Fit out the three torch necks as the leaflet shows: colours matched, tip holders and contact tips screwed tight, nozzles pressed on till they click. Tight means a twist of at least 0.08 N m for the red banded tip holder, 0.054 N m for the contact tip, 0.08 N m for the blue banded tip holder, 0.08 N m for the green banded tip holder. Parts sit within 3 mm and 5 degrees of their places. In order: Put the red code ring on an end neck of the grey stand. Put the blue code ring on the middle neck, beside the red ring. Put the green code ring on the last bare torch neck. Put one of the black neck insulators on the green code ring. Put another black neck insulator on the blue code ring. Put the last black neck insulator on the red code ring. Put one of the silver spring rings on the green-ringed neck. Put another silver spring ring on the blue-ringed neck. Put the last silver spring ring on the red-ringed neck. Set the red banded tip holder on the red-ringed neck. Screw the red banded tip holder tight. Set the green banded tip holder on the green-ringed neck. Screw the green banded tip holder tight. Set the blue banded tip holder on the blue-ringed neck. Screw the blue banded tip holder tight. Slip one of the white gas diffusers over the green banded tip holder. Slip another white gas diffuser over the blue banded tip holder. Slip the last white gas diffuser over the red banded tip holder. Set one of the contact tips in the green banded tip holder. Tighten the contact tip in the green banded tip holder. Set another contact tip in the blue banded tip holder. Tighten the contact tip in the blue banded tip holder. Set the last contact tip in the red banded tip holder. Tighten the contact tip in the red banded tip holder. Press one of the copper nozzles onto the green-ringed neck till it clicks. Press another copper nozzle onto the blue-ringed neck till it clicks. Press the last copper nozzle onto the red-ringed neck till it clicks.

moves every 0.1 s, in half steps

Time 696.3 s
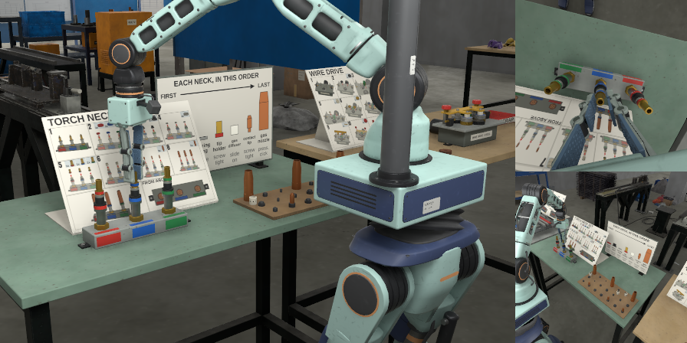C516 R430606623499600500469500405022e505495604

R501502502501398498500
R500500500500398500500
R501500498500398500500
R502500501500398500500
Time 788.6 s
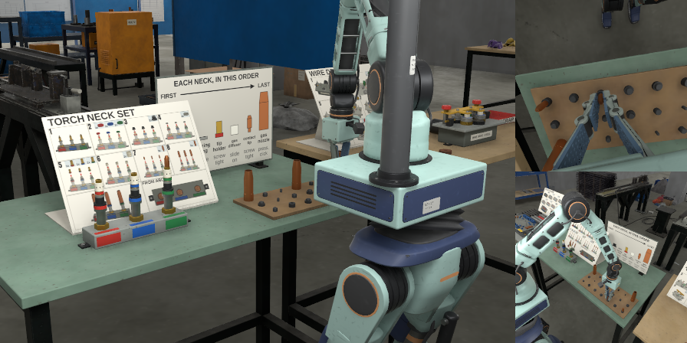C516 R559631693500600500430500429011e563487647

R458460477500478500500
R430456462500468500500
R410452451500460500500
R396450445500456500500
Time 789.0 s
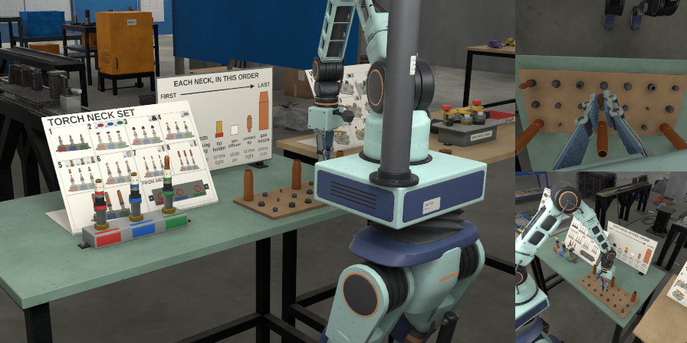C516 R545621685500600501448500415011e558479637

R396454443498456501500
R396456443498456501500
R396458443498456501500
R393460442498454501500
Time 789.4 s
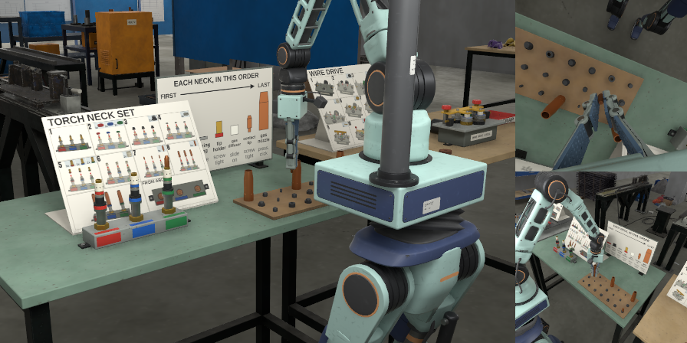C516 R522611673500600500479500402011e552473627

R393460442500454500500
R396462443500456500500
R391462443499456502500
R393464442499456502500
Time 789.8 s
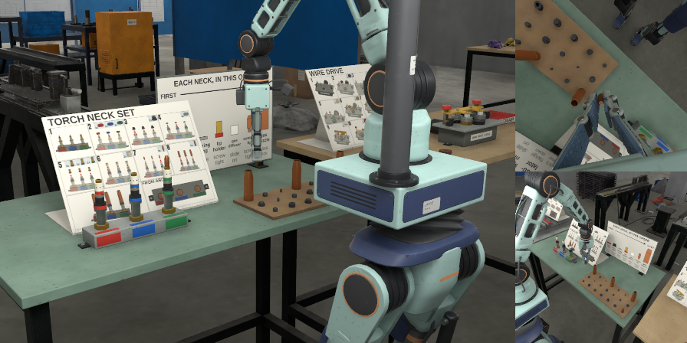C516 R499603660500600500513500401011e546471620

R393466442500454500500
R392468440500456500500
R391470441498456501500
R393472442499456502500
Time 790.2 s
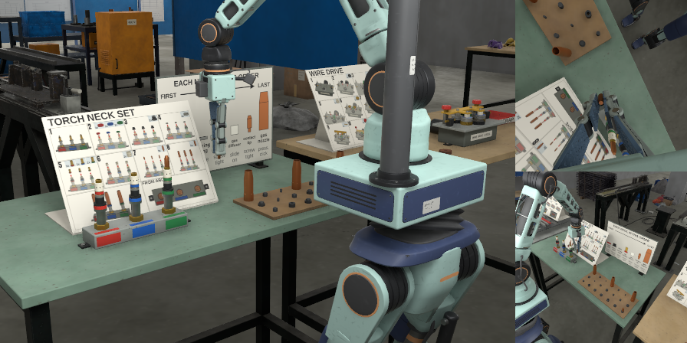C516 R476596648501600500546500411011e538473617

R391474441499454502500
R390478439501454502500
R390482439500456500500
R388490439501456502500
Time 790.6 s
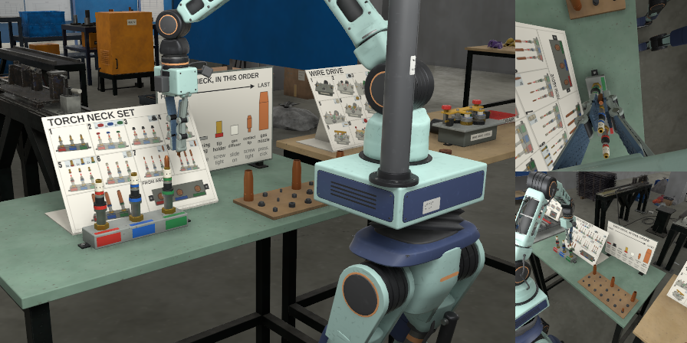C516 R452590635501600500573500432011e527480616

R391500441501456502500
R410516451501470502500
R432528462501486502500
R463528480501496502500
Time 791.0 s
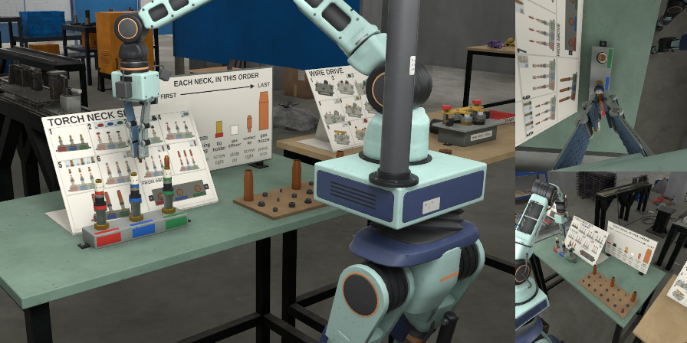C516 R432593624501600500587500450011e513491615

R483522492
R496512499499500502500
R500506500
hold
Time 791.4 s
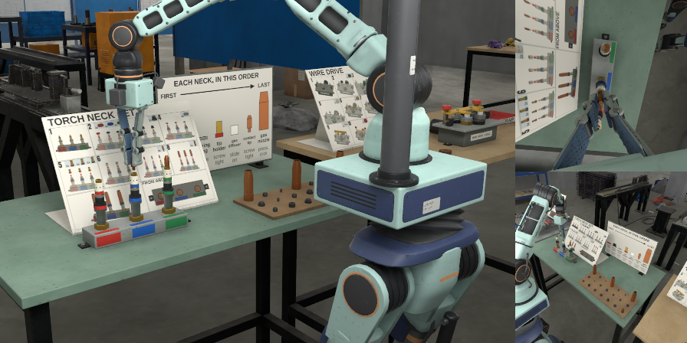C516 R430596623500600500587500451011e511493615

hold
hold
R500502500
R500506500
R500508500
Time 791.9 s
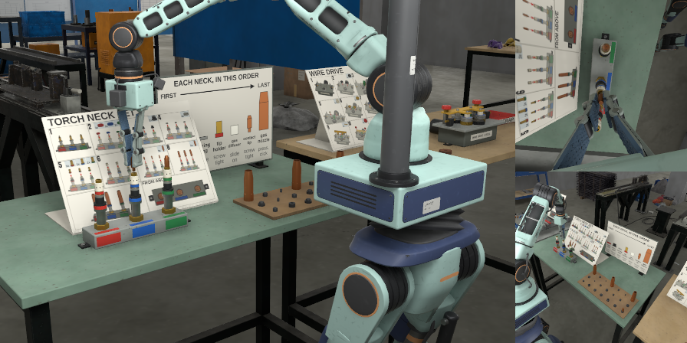C516 R430597623500600500587500451011e511494615

R501508502
R501508502
R500508500
R500508500
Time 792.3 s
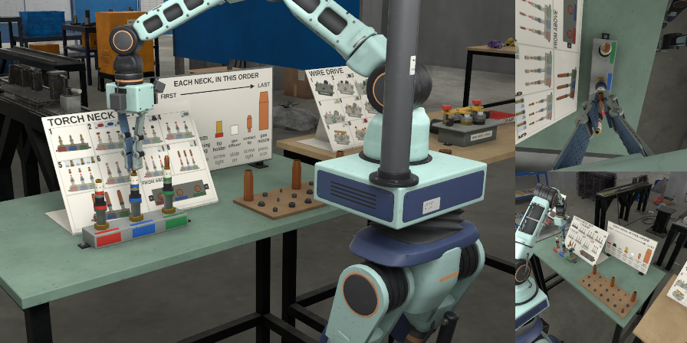C516 R430599623500600500587500450011e510494615

R500506500
hold
R500502500
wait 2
R500502500500542500500
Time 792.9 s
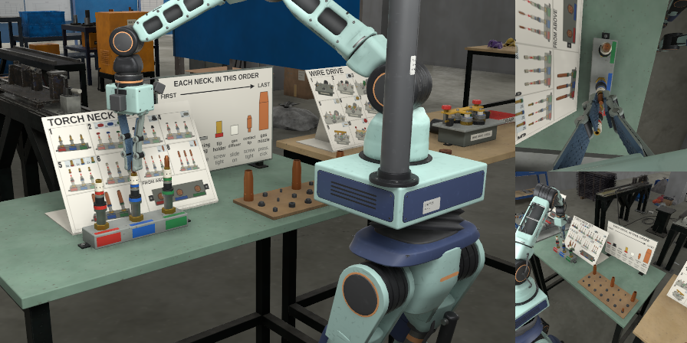C516 R430599623500600500585500448011e510495615

R500502500500584500500
R500502500500602500500
R500502500500602500500
R500502500500602500500
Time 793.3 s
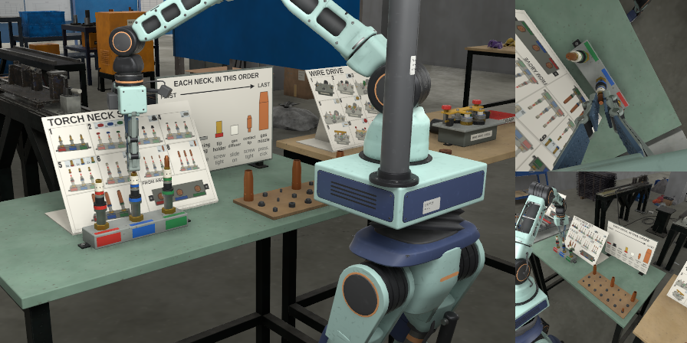C516 R430599623499600500526500403011e509493610

R499502498500602500500
R499500498500600500500
R499500498500602500500
R499500498500600500500
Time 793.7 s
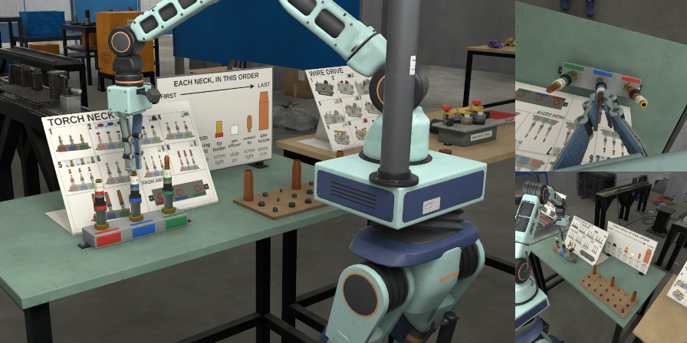C516 R430599623500600500453500412011e507492604

R499500498500600500500
R499500498500602500500
R499500498500602500500
R499500498500602500500
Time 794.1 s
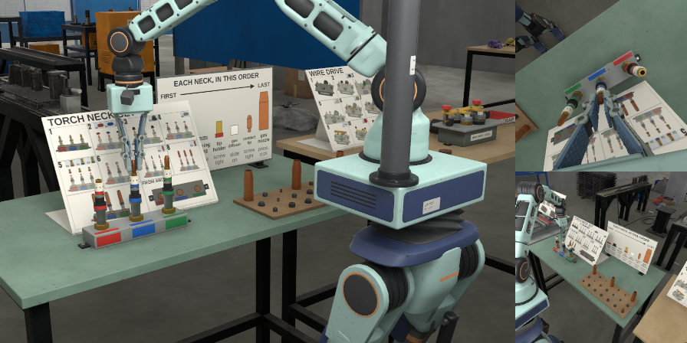C516 R430599623500600500405500470011e506492599

R499500496500600500500e490502467
R499500496501600502500
R499500496501600502500
R499500496500598500500
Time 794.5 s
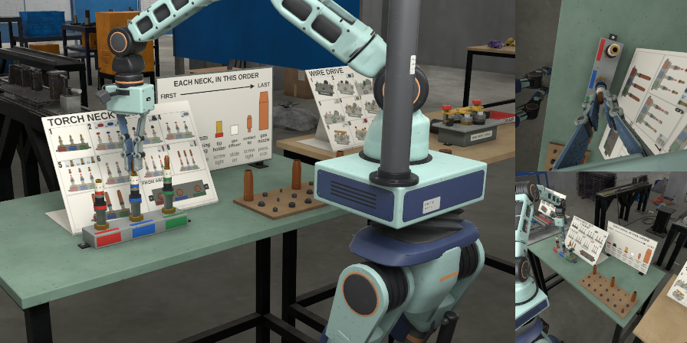C516 R430600623500600500410500543011e504493592

R499500496500600500500
R498500494501600502500
R498500494499596502510
R496500495498558501509
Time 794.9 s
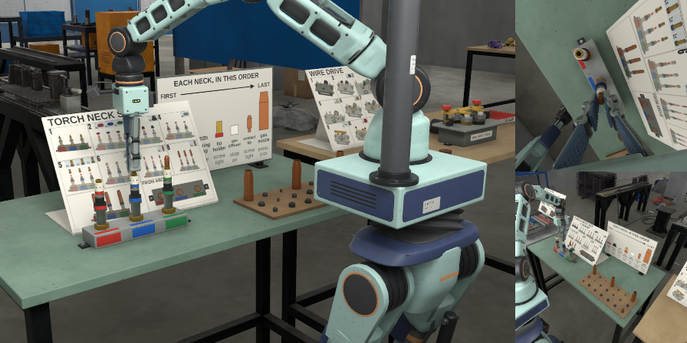C516 R430600623499600500459500591016e502494587

R499500496500522500500
hold
R501500502500492500500
R499500502500456500500
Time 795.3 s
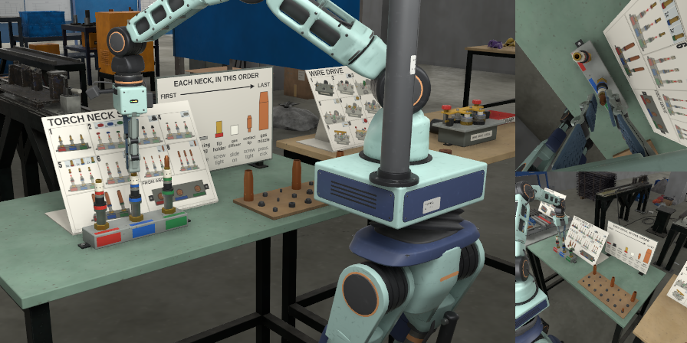C516 R430600623499600500457500590020e502494586

R501500502500418500500
R501498502500402500500
R501500502502398499500
R500502500500400500500
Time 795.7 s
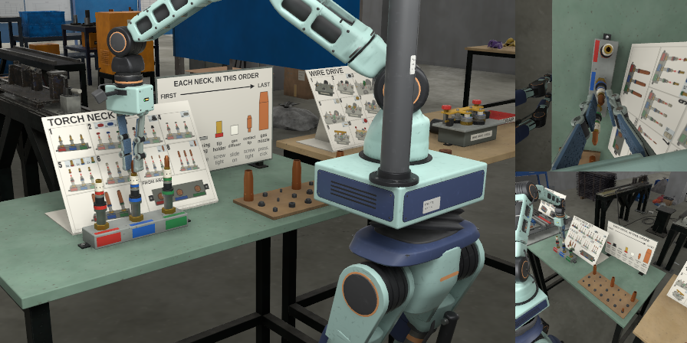C516 R430600623500600500407499538020e503493591

R500500500500398500500
R501500502500398500500
R500500500500398500500
R500500500500400500500
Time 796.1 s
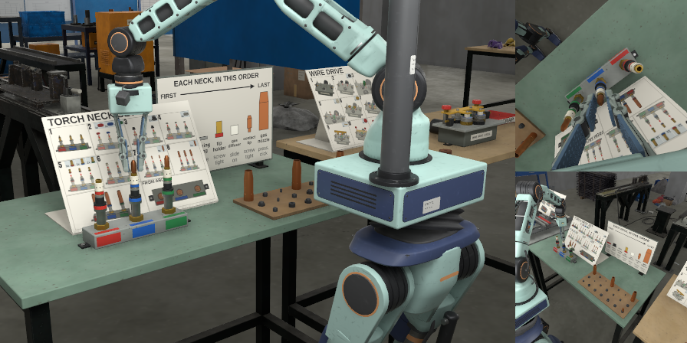C516 R430600623499600500407499462020e505492597

R501500502500398500500
R501500502499400498500
R500500500499396498500
R500502500500398500500
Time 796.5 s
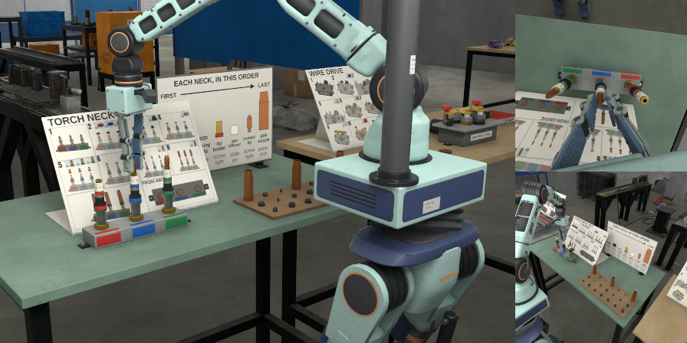C516 R430600623500600500460500409020e507492603

R500500500500398500500
R500500500500400500500
R500500500500400500500
R502502499500398500500
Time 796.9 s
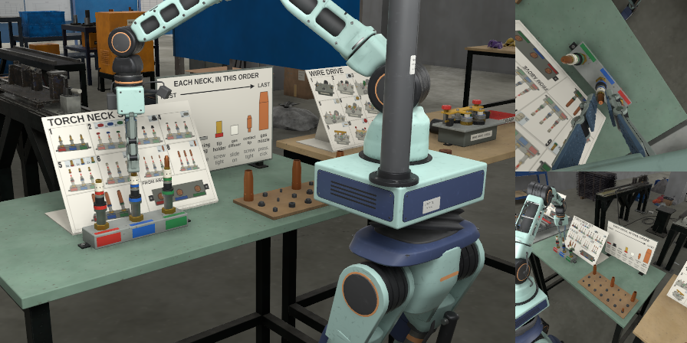C516 R430599623500600500534500406020e508493609

R502502501500400500500
R501502502500398500500
R500500500500398500500
R500500500500398500500
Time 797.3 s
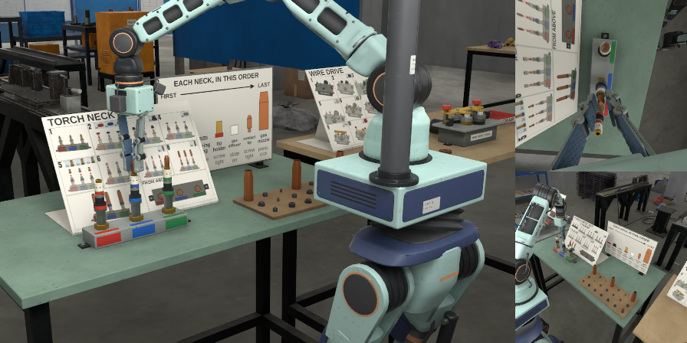C516 R430600623499600500590501457020e510494614

R500500500500400500500
R501500502500400500500
R500500500500396500500
R502502499500400500500
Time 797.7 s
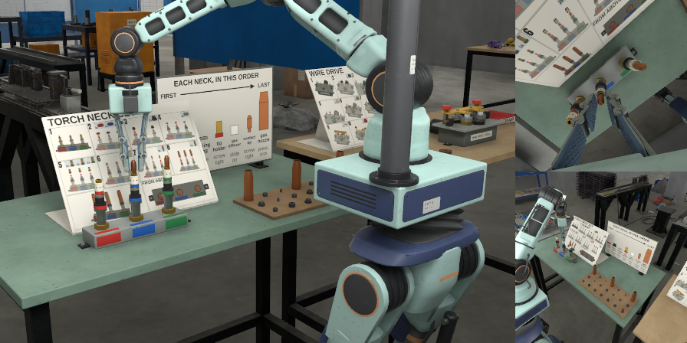C516 R430599623499600500595501532020e511496620

R500502500500398500500
R501500502500398500500
R500500500500404500500
R500500500500440500500
